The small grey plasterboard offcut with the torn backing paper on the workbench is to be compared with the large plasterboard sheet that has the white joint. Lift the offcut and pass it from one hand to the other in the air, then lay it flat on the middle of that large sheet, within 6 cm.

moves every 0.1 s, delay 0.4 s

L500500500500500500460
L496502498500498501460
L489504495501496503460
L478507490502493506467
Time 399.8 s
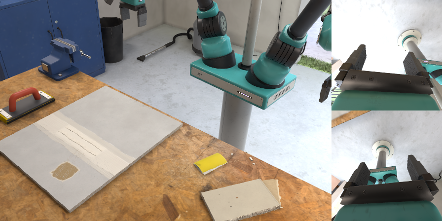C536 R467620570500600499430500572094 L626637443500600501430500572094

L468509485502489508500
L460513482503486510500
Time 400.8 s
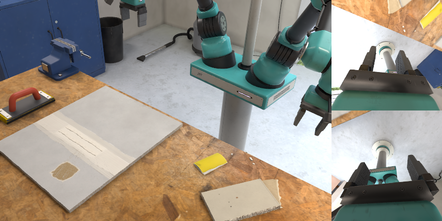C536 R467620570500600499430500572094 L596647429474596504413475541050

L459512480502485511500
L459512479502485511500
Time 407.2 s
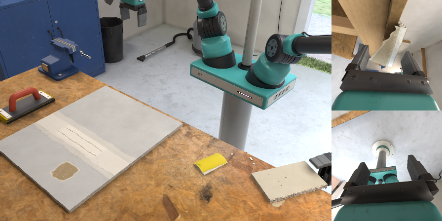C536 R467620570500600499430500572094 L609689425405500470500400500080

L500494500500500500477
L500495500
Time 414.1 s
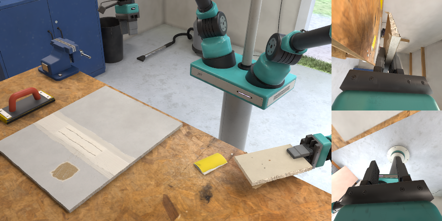C536 R463629556508596473440526575043 L588669426404500472500400500013

R493513475486505494500 L451500521500503500500
R493512476486505495500 L452499521500503501500
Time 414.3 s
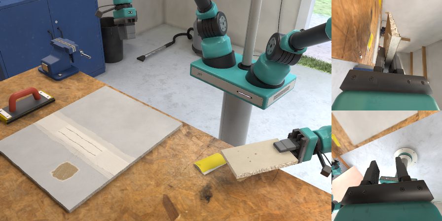C536 R461632549512591461445539574043 L575666430403500475500400500013

R493514476486505495500 L450500521500504501500
R493512477486505494500 L451500520500504500500
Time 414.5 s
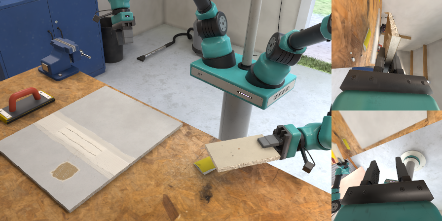C536 R459635544513586451451549572043 L564665434403500478500400500013

R493513476486505494500 L451500520499503500500
R493514476486505495500 L451499521499503501500
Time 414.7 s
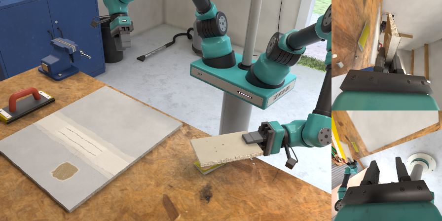C536 R458638539515580442455558568043 L553665439402501480500400500013

R492514476486506495500 L451500521500503501500
R492514476486506494500 L451499521500504501500
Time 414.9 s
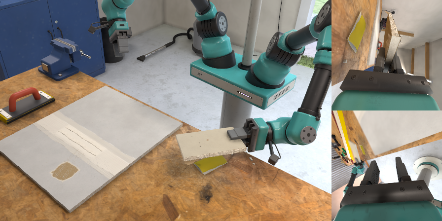C536 R456640535515575435459564565043 L545666443402500482500400499013

R492514477486505494500 L452499520500504500500
R492514477486505495500 L451499520500503500500
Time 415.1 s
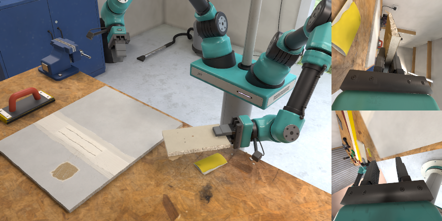C536 R455643530516567428465572559043 L534666447401501484499400500013

R492513477486505495500 L451500521500503501500
R492513477485505494500 L452500520500503501500
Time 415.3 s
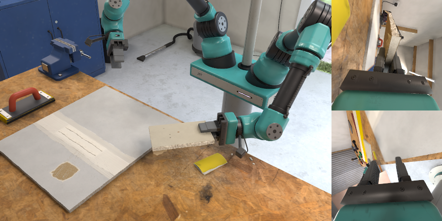C536 R453646524514559420470579553043 L523666452401500486500400500013

R491514478485505494500 L451500520500503500500
R491514478486506495500 L451499521500503501500
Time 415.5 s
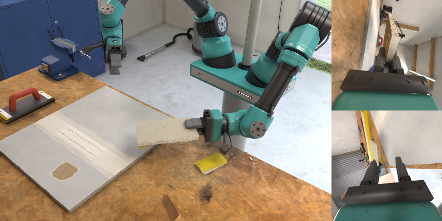C536 R451651518513548413477587544043 L509665457401501490499400500013

R491514478486506495500 L451499521500503501500
R491513478485505495500 L451499520500504500500
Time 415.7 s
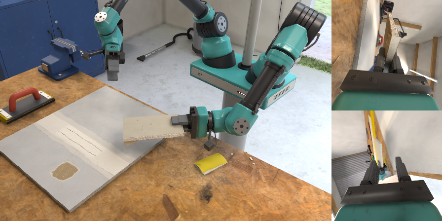C536 R449654513511538408482592536043 L499666462400500492500400500013

R492513480486505495500 L454499519500503500500
R493513480487505495500 L457500518500503501500
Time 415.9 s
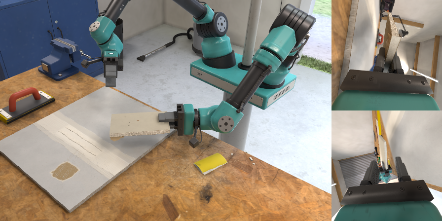C536 R447657508508528404488595527043 L488666467400501494499400500013

R495509485490503496500 L469500514
R496505492493502498500 L481500508
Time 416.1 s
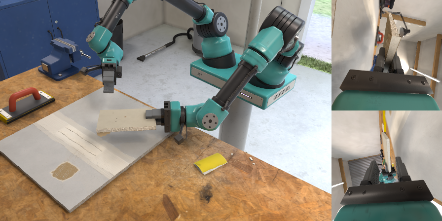C536 R446659504505521402491598520043 L479666470400500496500400500013

R498502497 L491499503
L498500501500501500500
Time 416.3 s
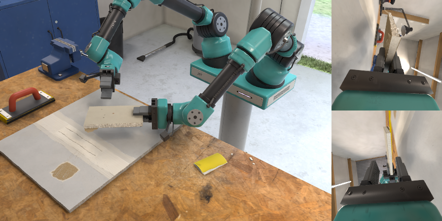C536 R444662500502511401496599511043 L469665474400501499499400500013

L501499500
hold
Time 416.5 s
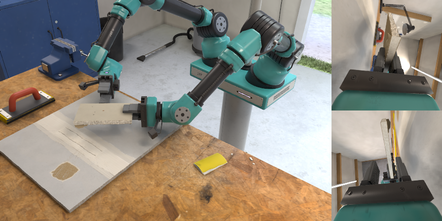C536 R442665496500502400499600502043 L461666478400500501500400500013

hold
hold
